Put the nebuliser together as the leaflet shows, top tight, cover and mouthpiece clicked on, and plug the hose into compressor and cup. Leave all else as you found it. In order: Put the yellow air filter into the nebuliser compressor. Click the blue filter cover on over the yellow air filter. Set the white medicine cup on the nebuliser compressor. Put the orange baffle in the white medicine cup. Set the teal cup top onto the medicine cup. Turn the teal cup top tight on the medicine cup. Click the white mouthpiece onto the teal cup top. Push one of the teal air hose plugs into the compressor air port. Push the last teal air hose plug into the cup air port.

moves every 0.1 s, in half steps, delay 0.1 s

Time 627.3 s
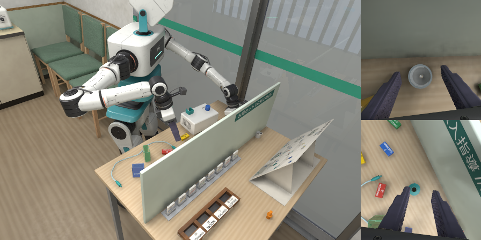C538 R506680450531595505519499402041e413627430 L596731517529593476437500423075e537661597

hold
L500500500500500500461
hold
hold
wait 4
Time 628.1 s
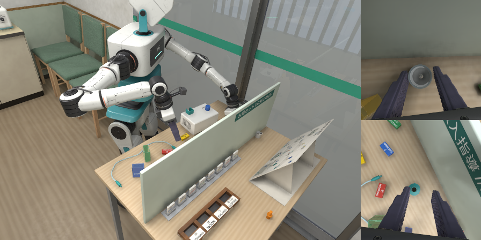C538 R506680450531595505519499402041e413627430 L596731517529593476437500423039e537661597

hold
R493498491500504500500 L498488502
R481492477500512498500e475506508 L492466501
R464482458501522496497e453510517 L469446502500502500500
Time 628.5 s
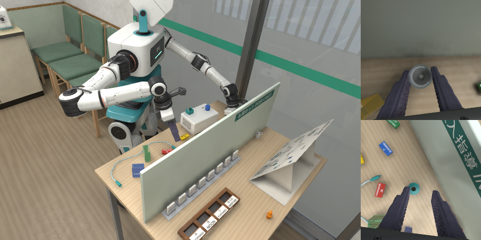C538 R505680449531595504517499401041e412627431 L596729517529593476437500423039e538661597

R446476440501530496500e435512531 L439438503
R436474428501534496500e430512536 L416442506502504500500
R432474423499536494500 L404452506
R433474421499538494500 L400458506500504502500
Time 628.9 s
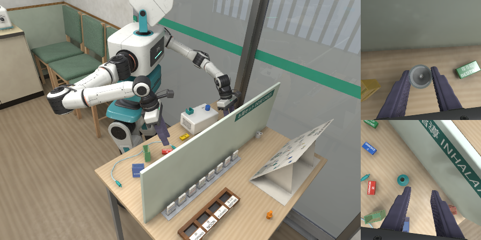C538 R493674435535594497494499400038e399630437 L582717517529593476435501424039e540660605

R431476419499540496500 L398458509500504502500
R429478419497540495500e456508538 L399458515502504500500
R429480419497538495500e463510535 L400460522502504500500
R429482419497538495500e467512532 L402462532502504502500
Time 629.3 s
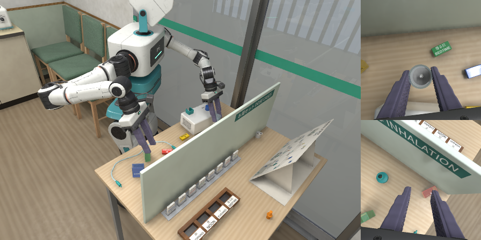C538 R478669417536592485465499406038e386632446 L560707520529592475433501426039e541661610

R429482419497538495500e476506527 L407466543502504502500
R429484419497538495497e478506523 L413470556502504502500
R429484419497538495497 L417474569502504502500e508488540
R427484419495538495500 L426482576502504502500e517466551
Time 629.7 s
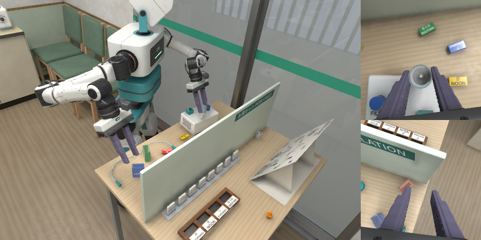C538 R465666402535590475443500418038e380633452 L542700528528592474431500428039e541662615

R427482419494538497500 L434482575e516454553
R425486418494538497496e495498505 L446498565502502502500e510470544
R425484418494538497500e500498500 L465516543502502502500
R425484418494540497500e503494496 L481522521
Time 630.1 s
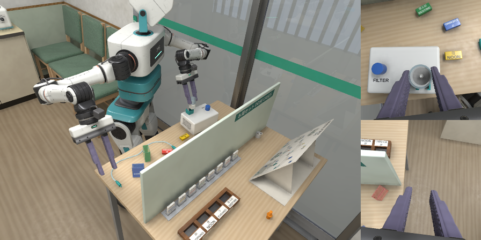C538 R447662382528588462420500440034e378633455 L527698545527592473429500429039e544655626

R427484421492538499500e505488493
R427484421492538499500e510490487
R427482421492538499500e512492486 L500500500
R425482420492538499500
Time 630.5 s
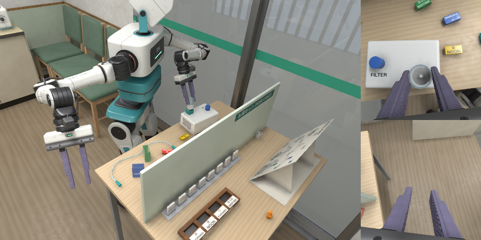C538 R430658364517586452406499465034e379631453 L526700546527593473429500430039e543656628

R425480420492540499500
R426480422494538499500
R428480425494536501500
R439484434492532501500e530490472
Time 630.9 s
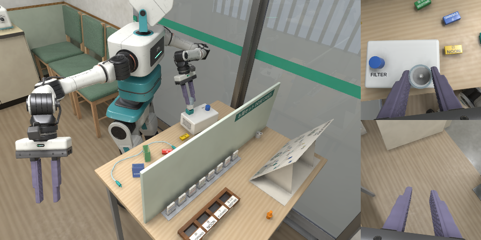C538 R414654347504584446400500493034e384627448 L526700546526593473429500430039e543656628

R455488451494524501500e528498478
R474492470496514501500
R490494486
R498498498498502500500
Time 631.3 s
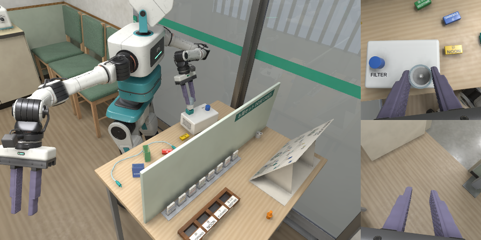C538 R405652338495582444400500509034e390626443 L526700546526593473429500430039e543656628

hold
hold
L500502500
L500508502
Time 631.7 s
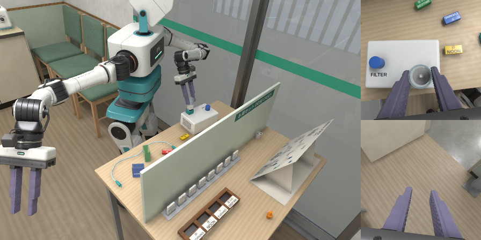C538 R405652338495582443400500509034e390626443 L526700546526593473429500430039e543656628

L500512502500502500500
L500512502
L500510500
L498510500
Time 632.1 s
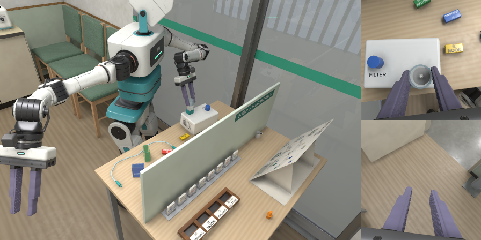C538 R405652338495582443400500509034e390626443 L526702547526593473428500430039e543657629

L500512500
L500512500
L500510500
L500510500
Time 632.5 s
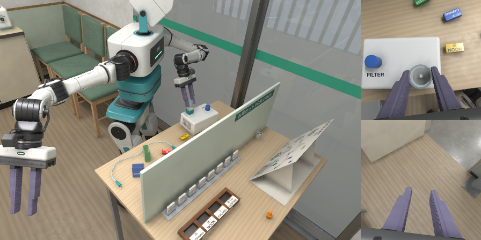C538 R405652338495582443400500509034e390626443 L526705546526593473428500430039e542658630

L500512500
L500512500
L500510500
L500510500
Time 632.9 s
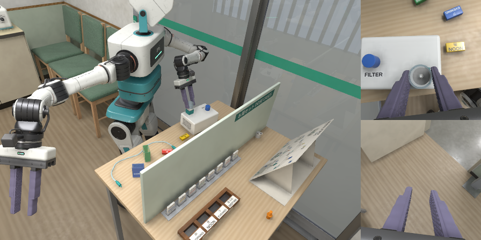C538 R405652338495582443400500509034e390626443 L526707546526593473428500430039e541659630

L500510500
hold
L500500500
hold
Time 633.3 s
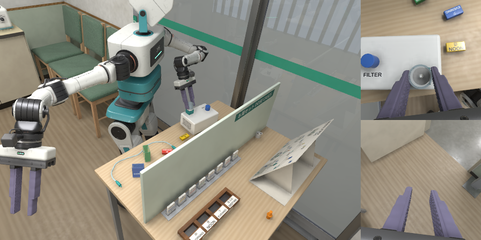C538 R405652338495582443400500509034e390626443 L526708546526593473428500430039e541660631

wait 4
L500500500500500500515
hold
hold
hold
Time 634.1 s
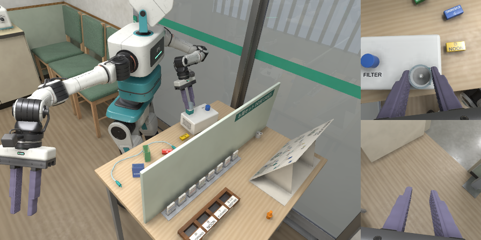C538 R405652338495582443400500509034e390626443 L526708546526593473428500430040e541660631

hold
hold
L500492502
L497474504
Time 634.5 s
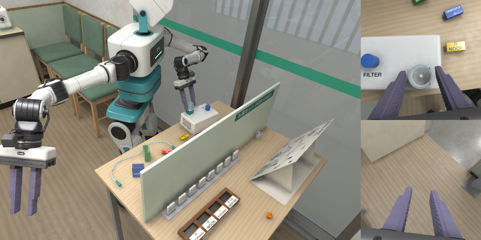C538 R405652338495582443400500509034e390626443 L526708546526593473428500430054e541660631

L497450506502500500500
L501430506504498503503e521452483
L519428511505498505505e524428500
L550452517505498507500e512442528
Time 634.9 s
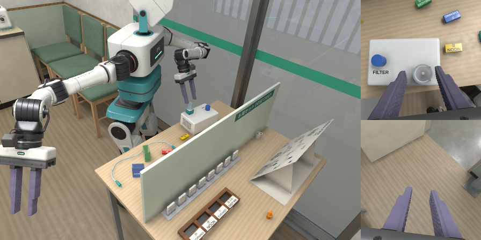C538 R405652338495582443400500509034e390626443 L526696548525593475429500430054e544654629

L568478520505498507500
L562494517505498505500
L541500510
L519502505
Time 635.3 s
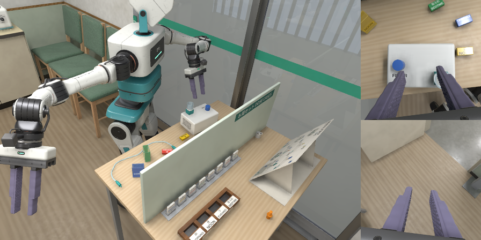C538 R405652338495582443400500509034e390626443 L538691552522595479430500429059e545646635

L504500503500500500500
L500500500
hold
B500500502
B500500508
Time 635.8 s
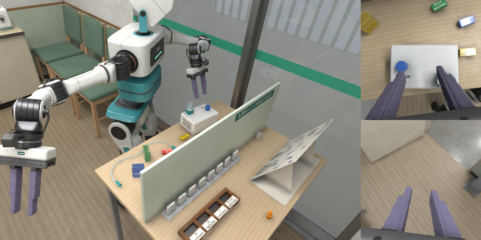C538 R405652338495582443400500509034e390626443 L540691552521595479430500429059e545645637

B500500517
B500500528
R504500501 L502500502 B500500538
B500500547
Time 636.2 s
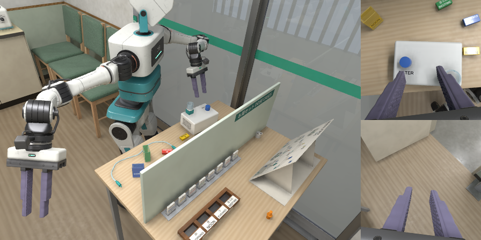C538 R416652336498582443400500504034e396626441 L540691557523595480433500425059e541645641

B500500555
R502500501 B500500563
B500500569
R503498499 B500500574
